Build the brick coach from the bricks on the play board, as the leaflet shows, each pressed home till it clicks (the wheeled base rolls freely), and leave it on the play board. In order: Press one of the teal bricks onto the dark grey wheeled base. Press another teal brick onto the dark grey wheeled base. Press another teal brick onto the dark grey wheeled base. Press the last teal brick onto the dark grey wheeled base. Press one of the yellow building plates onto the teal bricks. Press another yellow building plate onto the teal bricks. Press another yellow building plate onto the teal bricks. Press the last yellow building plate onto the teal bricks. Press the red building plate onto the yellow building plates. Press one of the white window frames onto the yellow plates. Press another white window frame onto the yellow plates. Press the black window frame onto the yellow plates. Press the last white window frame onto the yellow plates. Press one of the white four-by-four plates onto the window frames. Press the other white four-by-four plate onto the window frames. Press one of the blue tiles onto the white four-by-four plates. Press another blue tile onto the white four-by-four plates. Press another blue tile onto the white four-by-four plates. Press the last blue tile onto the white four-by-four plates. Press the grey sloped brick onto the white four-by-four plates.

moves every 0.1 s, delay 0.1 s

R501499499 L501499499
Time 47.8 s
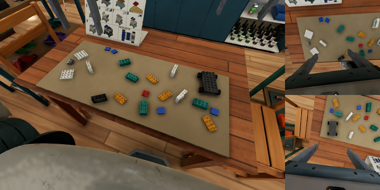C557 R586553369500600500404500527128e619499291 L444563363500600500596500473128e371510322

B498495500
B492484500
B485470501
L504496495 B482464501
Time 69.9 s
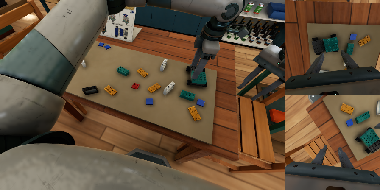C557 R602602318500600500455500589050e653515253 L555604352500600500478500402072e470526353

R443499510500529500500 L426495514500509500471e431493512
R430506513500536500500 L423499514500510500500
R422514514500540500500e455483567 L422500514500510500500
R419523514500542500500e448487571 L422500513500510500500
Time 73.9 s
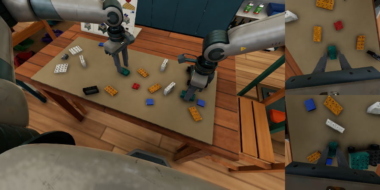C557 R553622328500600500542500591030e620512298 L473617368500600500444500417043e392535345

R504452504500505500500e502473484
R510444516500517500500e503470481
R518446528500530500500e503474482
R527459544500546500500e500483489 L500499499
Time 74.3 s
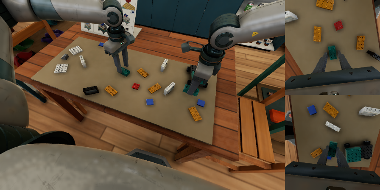C557 R554610329500600500547500588030e621504293 L473617368500600500444500417043e392535346

R534473555500556500500e496490497
R538488561500563500500e492499506
R539499563501564500500e490507513
R536512558501560499500e494522519
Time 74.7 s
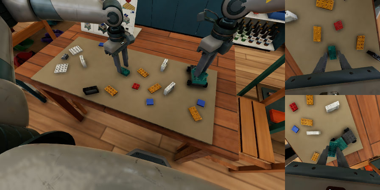C557 R565599348499600499591501541030e620500292 L473617368500600500444500417043e392535345

R532523549501551499500e495529521
R522526534501536499500e496527518
R514522520501521499500
R506513508
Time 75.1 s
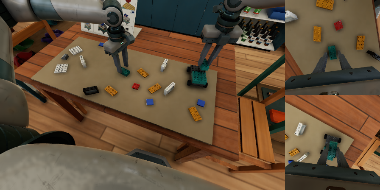C557 R575605363499600499599500488030e619508297 L473617368500600500444500417043e392535345

hold
R501502499501501500500
R500500499
hold
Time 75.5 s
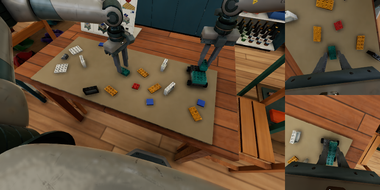C557 R576608364500600500599500483030e619509297 L473617368500600500444500417043e392535345

hold
R500499499
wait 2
R501502499
R501505499
R501509499
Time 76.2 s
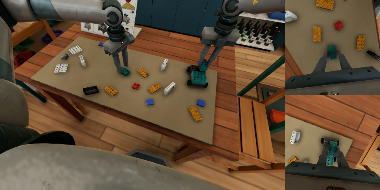C557 R576609364500600500599500483030e619509298 L473617368500600500444500417043e392535345

R500511499
R500511499
R500508499
R500505499
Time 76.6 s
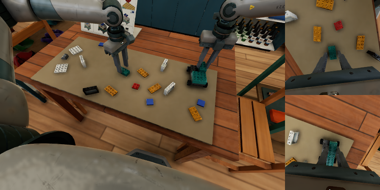C557 R576612364500600500599500483030e619511298 L473617368500600500444500417043e392535345

R500503499
hold
R500501498
R500501498
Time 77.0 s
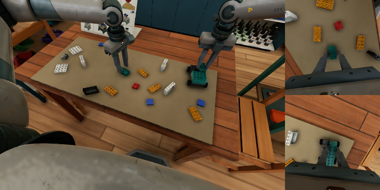C557 R576613364500600500599500483030e619511299 L473617368500600500444500417043e392535345

R500502498
R500506498
R500510499e503514504
R500513499e504518505
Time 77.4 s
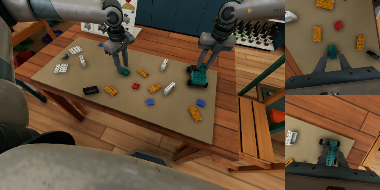C557 R576614364500600500599500483030e619512299 L473617368500600500444500417043e392535346

R500516499e505521505
R500516498e504518504
hold
R500507498
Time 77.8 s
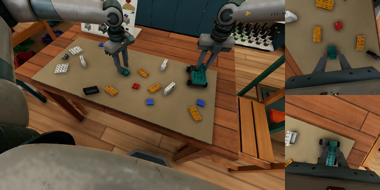C557 R576615365500600501599500483030e621515300 L473618368500600500444500417043e392535346

R500501497
R500500498
hold
hold
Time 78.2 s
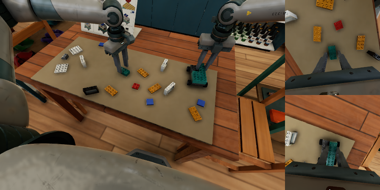C557 R576615365500600501599500483030e621515299 L473617368500600500444500417043e392535345

hold
hold
hold
hold
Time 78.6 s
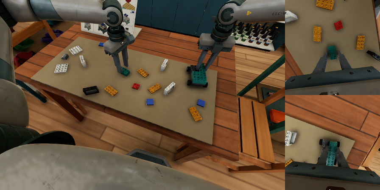C557 R576615364500600501599500483030e621515299 L473617368500600500444500417043e392535345

R500500498500500500510
L500503499
L500506499500501500500
R500498499 L500506499
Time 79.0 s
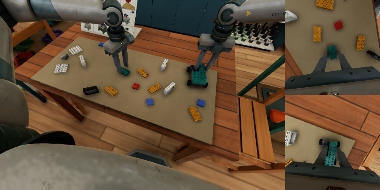C557 R576615364500600500599500483040e621515299 L473618368500600500444500417043e392536345

R500497499
R500491499 L501501500
R500484498500501500500
R498473492500504500500
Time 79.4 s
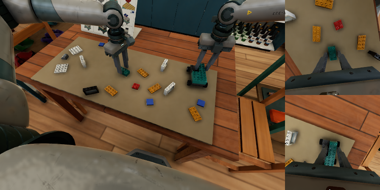C557 R576613364500600500599500483040e621514298 L473619368500600500443500418043e392536346

R495467483500509500500 L500499499501500500460
R490470468500517500500 L500499499501500500460
R486480453500525501520 L500499498500500500467
R483490441500531501500e507473478 L500499499
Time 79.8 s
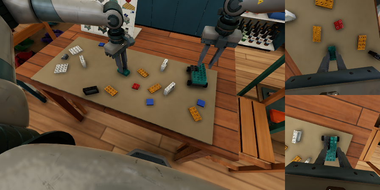C557 R573604356500600501595500468054e623506293 L473619368500600500443500418024e392536346

R481496435500535501527e508477478
R480499432499536500500e505478480
R479502431499537500500e509489484 L500498499
R479512432499537500500e508499491 L500495499
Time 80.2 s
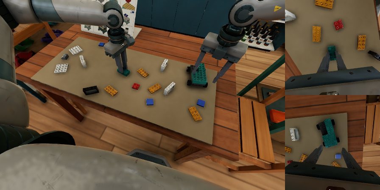C557 R567603338500600501579501438081e625500287 L473619368500600500443500418024e392536346

R479524432499537501500e507507498 L502490499
R480537434499536501500e507521507 L510481499501503500500
R481542437499534501500e503525514 L522473499501507500500
R484537448499528501500 L543467498500515501500
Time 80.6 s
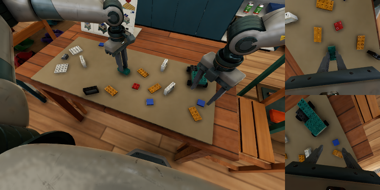C557 R561611317500600501548500412081e627500285 L475616368501600500442500418024e393535346

R488527462499520501500 L563463498500522501500
R493516478500512501500 L578463497500527501500e572478523
L586464497500529500500e581480521
R499502495500502500500 L589471497500530499500e585485517
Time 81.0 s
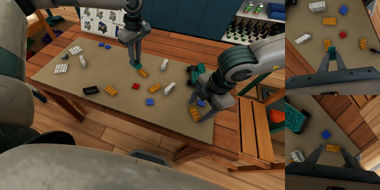C557 R557620305500600501527501404081e627507290 L497604368499600500422499437024e414527353

L591478497501531499500e587492513
L591487496501531499500e589500509
L591494497501532499500e589505504
L590498497501531499500e590506498
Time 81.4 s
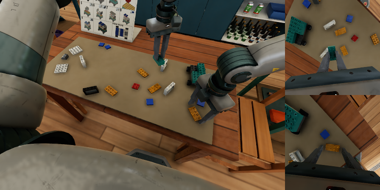C557 R557620305500600500527500404081e626507290 L526598367499600500405499467024e443525356

L590499497501531499500
L588500497501530499500
L583502497501529499500
L566510498501524499500
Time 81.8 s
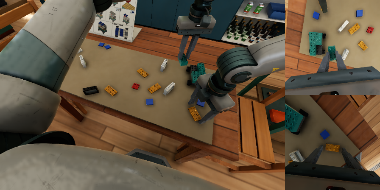C557 R557620305500600500527500404081e626507290 L555598366499600500400499501024e471528353

L548517499501517499500e551517485
L526519500501510499500
L511516501
L502510500
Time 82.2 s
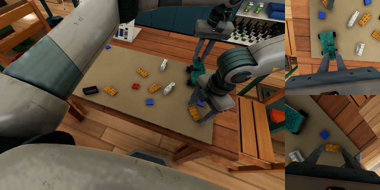C557 R556620305500600500527500404081e626507290 L567603366500600500401499517024e484532349

L499505500
hold
hold
hold
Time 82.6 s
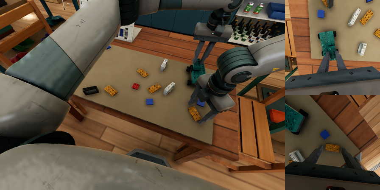C557 R556620305500600500527500404081e626507290 L567605366500600500401500517024e484533349

hold
hold
hold
R498500500 L497499500
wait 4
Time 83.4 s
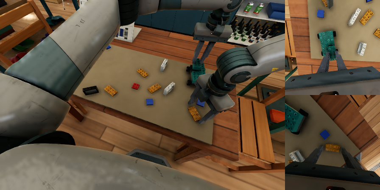C557 R556620305500600500527500404081e626507290 L567605366500600500401500517024e483534349

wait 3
L499501499
L499504498
L499508498
L499511498
L499510499
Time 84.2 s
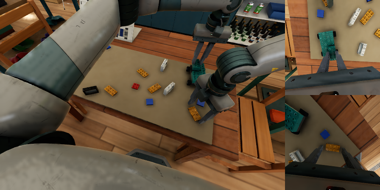C557 R556620305500600500527500404081e626507290 L567607366500600500401500517024e483535350

L499508499
L498505499
L498503499
L499502499
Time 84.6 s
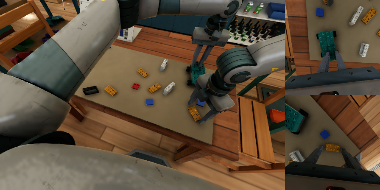C557 R556620305500600500527500404081e626507290 L567610366500600500401500517024e483536350

L500501498
hold
L500500498
L499500499
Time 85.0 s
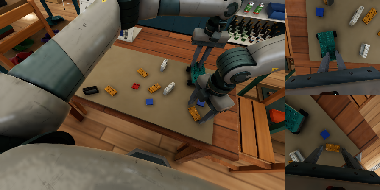C557 R556620305500600500527500404081e626507290 L567610366500600500401500517024e484537350

L499500499500500500510
L499500499500500500507
L499499499
hold
